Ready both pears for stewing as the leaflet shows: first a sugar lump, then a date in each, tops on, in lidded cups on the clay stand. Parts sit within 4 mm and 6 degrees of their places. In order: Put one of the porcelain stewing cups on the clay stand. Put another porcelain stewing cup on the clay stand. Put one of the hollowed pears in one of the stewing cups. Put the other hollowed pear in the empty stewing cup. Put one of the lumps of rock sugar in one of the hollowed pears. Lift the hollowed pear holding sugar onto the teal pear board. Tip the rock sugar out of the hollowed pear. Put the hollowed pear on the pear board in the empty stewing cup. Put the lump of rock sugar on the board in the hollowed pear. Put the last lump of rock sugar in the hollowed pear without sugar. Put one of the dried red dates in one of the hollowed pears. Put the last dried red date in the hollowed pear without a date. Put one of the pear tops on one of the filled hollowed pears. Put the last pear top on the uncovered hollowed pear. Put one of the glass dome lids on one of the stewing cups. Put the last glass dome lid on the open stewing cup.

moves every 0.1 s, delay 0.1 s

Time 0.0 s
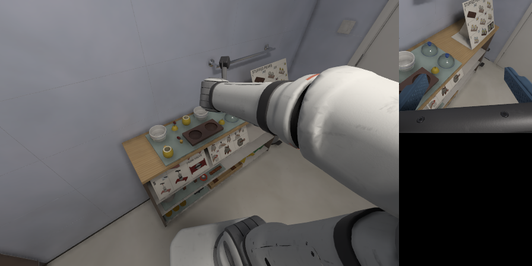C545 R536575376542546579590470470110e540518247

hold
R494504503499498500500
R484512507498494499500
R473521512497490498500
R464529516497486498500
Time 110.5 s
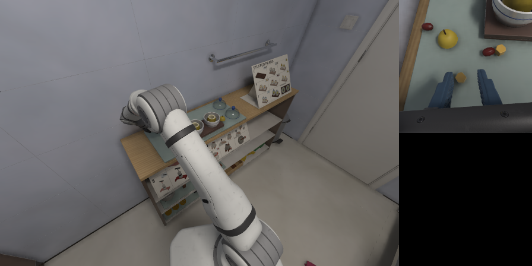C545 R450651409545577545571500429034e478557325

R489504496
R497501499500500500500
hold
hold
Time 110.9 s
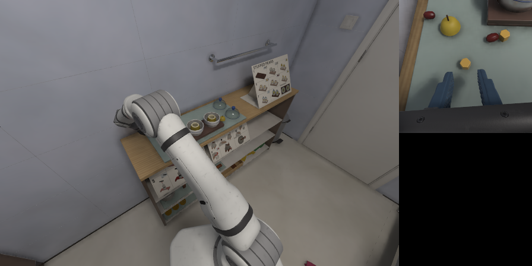C545 R447652408546577544570500428034e475559325

R505504505
R510508510500501500500
R513513513
R513515513500501500500
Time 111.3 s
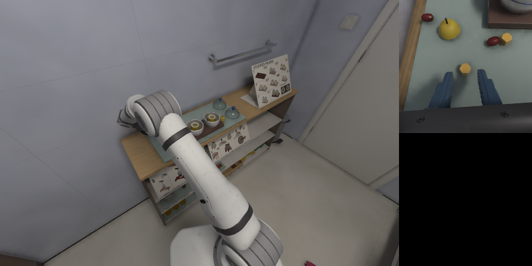C545 R450655411546577544569500428034e476560327

R510514510
R507511507
hold
hold
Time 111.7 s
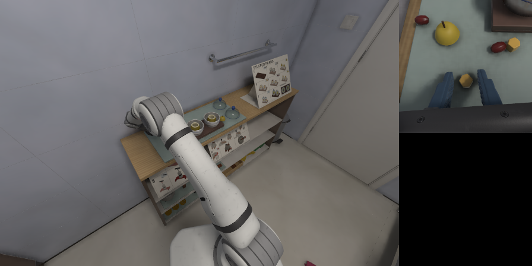C545 R454660415547577544569500427034e477564331

hold
R500500500500500500484
hold
hold
hold
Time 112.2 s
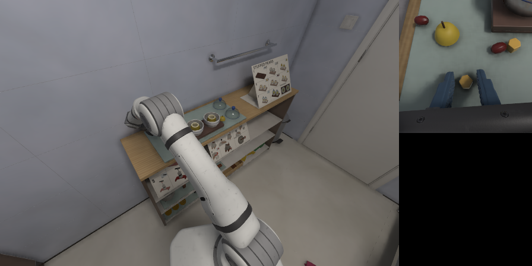C545 R454660415547577544569500427027e477564331

hold
hold
R500500500500500500497
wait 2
R501489500
R503477501500499500500
R513466504500497500500
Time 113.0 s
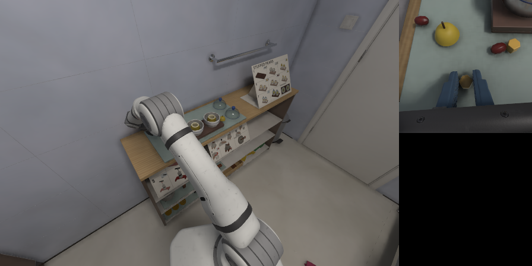C545 R454657415547577544569500427020e478561330

R524463507500495500500
R535467511500493500500
R542474513500492500500
R545481514500491500500
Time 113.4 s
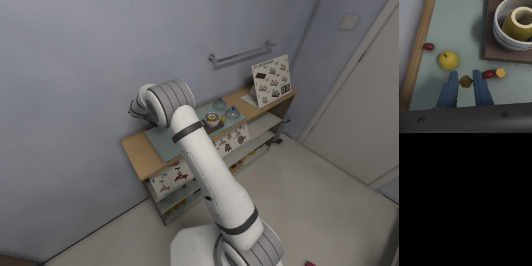C545 R464644418543577547574500432020e486552328

R547485515500490500500
R548489515500490500500
R548491515500489500500
R548491515500489500500
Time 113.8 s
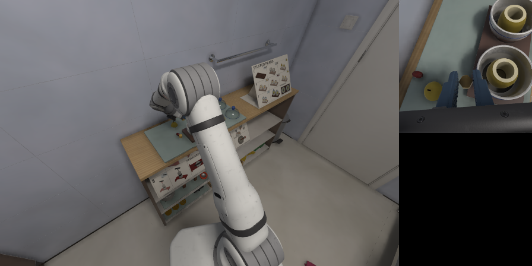C545 R484638424536577553583500444020e500542326

R548491515500490500500
R548494515500490500500
R548498515500490500500
R547505514501492500500
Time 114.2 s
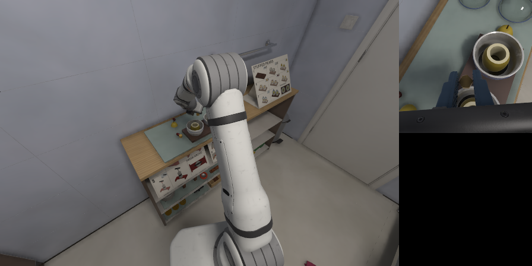C545 R505635430527577558591500458020e513537325

R542513512501494500500
R527518508500495500500
R513518504
R504511501500499500500
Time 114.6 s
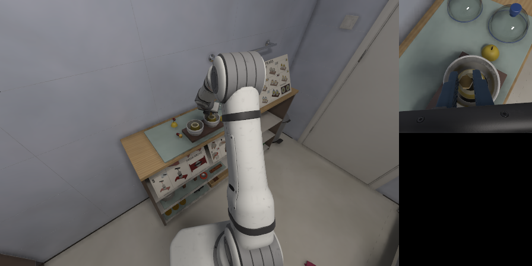C545 R522640435520577560595500468020e522538329

hold
hold
hold
R500502500500500500496
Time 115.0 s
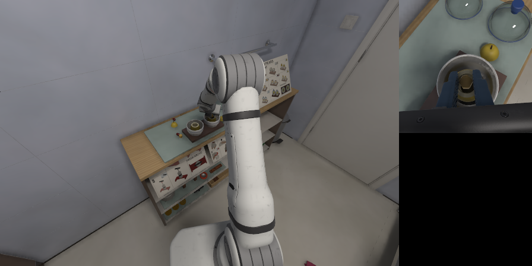C545 R523642436520577561595500469020e523539330

R501505500500500500509
R501506500
R500505500500500500510
R500503500500500500504
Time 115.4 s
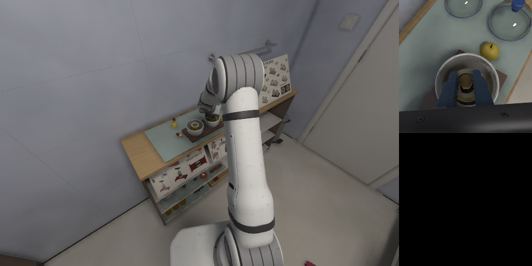C545 R523644436520577561595500469025e522540331

R500501500500500500505
hold
hold
hold
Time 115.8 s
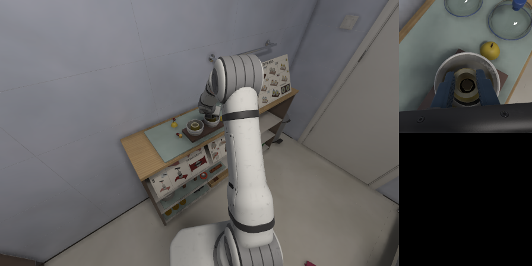C545 R523645436520577561595500469030e522540331

hold
hold
hold
R497488497501499500492
R492477493501497500500
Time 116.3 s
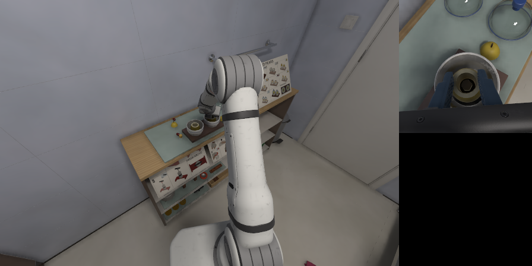C545 R523645436520577561595500469034e522540331

R480473484501492501500
R469478476501486501500
R464484472501482501500
R464489471501481501500
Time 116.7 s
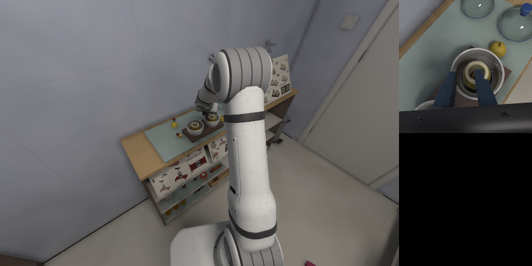C545 R515635430512576564598501480026e522533321

R465493472501481501500
R465494473501481501500
R466498473500480501500
R467503473500481501500
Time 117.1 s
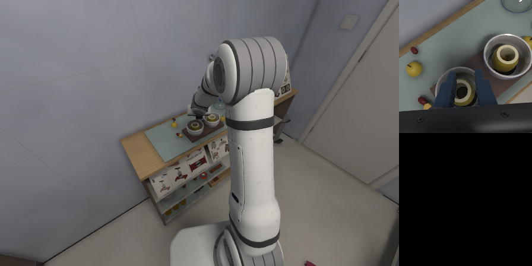C545 R500631418493575566600502508026e521527311

R467511473500481500500
R468521473499481500500
R474534478499484499500
R482542484499487498500
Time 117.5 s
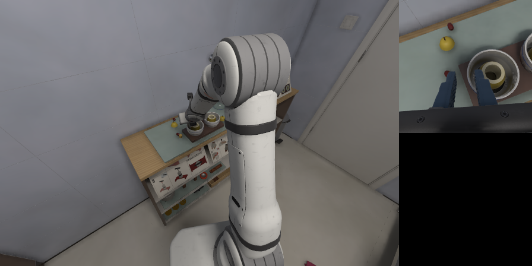C545 R484637405473575560592502539026e519527310

R490540491500491498500
R496530495500495499500
R499516498500498499500
R500505499
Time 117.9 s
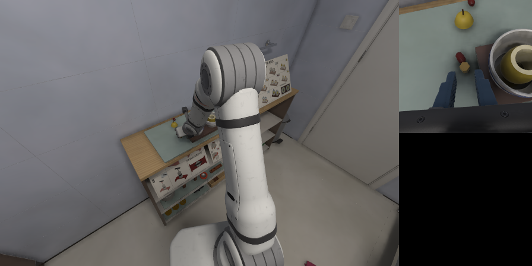C545 R480651402468576557587500549026e516531317

hold
hold
R496504506499502500500
R492508512498503499500
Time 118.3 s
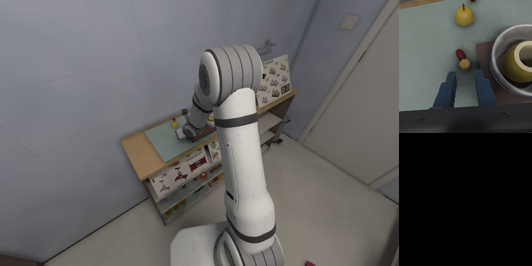C545 R480652402469576556587500549026e515533319

R490514515498504499500
R491515515498504499500
R494514512
R496510508
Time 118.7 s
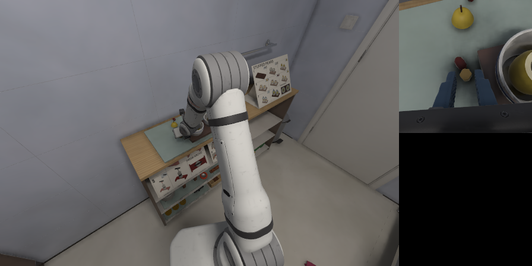C545 R476658408473579555590500544026e511538325

R498505504
hold
hold
R501499499500500500491
